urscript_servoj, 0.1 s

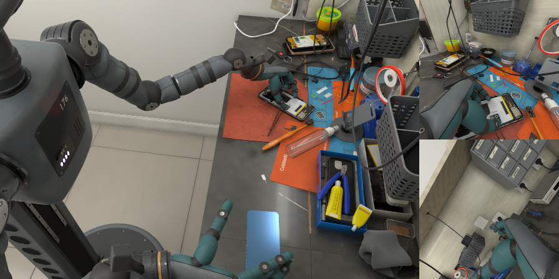R joints -2 28 -3 140 17 -40 112, 457 -121 1024, 59 81 7, 81 -58 -9, 96, tips 15 -12 123, 21 106 124, 4 106 125, -13 107 122, -28 104 102. L joints 19 23 26 79 24 -54 39, 547 436 781, 54 -34 -77, -55 -83 -2, 31, tips 17 -13 125, 15 -73 125, 6 -45 63, -10 -43 56, -21 -42 51. Torso joints 657. Camera 423 -359 1533, -9 62 -78, 99 15 0
servoj([-0.0401, 0.4836, -0.0597, 2.4357, 0.2895, -0.7065, 1.9482]) # right
rq_move(0) # right
set_thumb([0.015, -0.012, 0.123]) # right
set_index([0.021, 0.106, 0.124]) # right
set_middle([0.004, 0.106, 0.125]) # right
set_ring([-0.013, 0.107, 0.122]) # right
set_little([-0.028, 0.104, 0.102]) # right
servoj([0.3253, 0.3957, 0.4464, 1.3764, 0.4107, -0.9420, 0.6777]) # left
rq_move(174) # left
set_thumb([0.017, -0.013, 0.125]) # left
set_index([0.015, -0.073, 0.125]) # left
set_middle([0.006, -0.045, 0.063]) # left
set_ring([-0.010, -0.043, 0.056]) # left
set_little([-0.021, -0.042, 0.051]) # left
set_torso([0.657])

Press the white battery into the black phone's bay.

servoj([-0.0417, 0.4843, -0.0584, 2.4396, 0.2895, -0.7079, 1.9488]) # right
servoj([0.3318, 0.3986, 0.4443, 1.3855, 0.4105, -0.9709, 0.6857]) # left
rq_move(215) # left
set_thumb([0.016, -0.035, 0.121]) # left
set_index([0.017, -0.055, 0.121]) # left
set_middle([0.006, -0.045, 0.064]) # left
set_ring([-0.010, -0.042, 0.057]) # left
